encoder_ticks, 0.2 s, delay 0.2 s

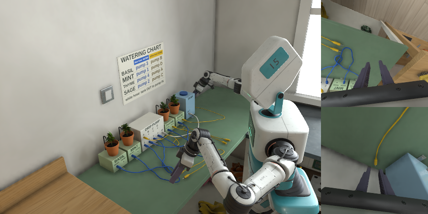R joints 85 74 -81 33 109 -65 -43, 515 -751 62, 57 -2 -82, 5 100 0, 28. L joints 94 56 -77 121 75 -91 62, 497 231 135, 47 0 -88, 1 100 1, 31. Torso joints 269. Base. Camera 329 1154 955, 19 -88 -44, -98 -19 -6
3016,2890,1132,2426,3283,1310,1557,28,3119,2687,1173,3420,2901,1014,2757,31,269,0,0,2048

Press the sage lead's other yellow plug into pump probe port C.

2987,2890,1136,2430,3299,1330,1552,28,3119,2687,1173,3420,2901,1014,2757,31,269,0,0,2048
